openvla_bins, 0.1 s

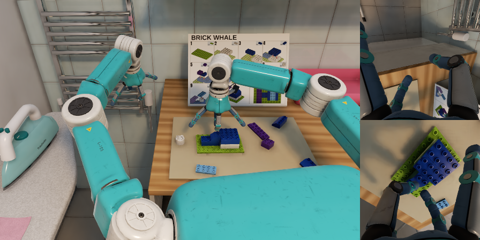R 124 19 972, 3 80 59, -2 59 -80, 8, tips 0 -11 123, 88 0 115, 0 10 122, -86 0 116. L -165 -102 1064, -4 56 83, -66 -64 40, 46, tips 0 30 123, 96 0 108, 0 -30 123, -96 0 109. Base. Camera 667, -1 -82 -58

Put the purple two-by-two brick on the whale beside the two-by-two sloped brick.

144 128 127 137 136 146 90 128 126 128 128 128 128 128 128 128 125 128 125 128 128 128 128 128 128 93 128 128 128 128 128 128 128 128 128 128 128 128 128 128 128
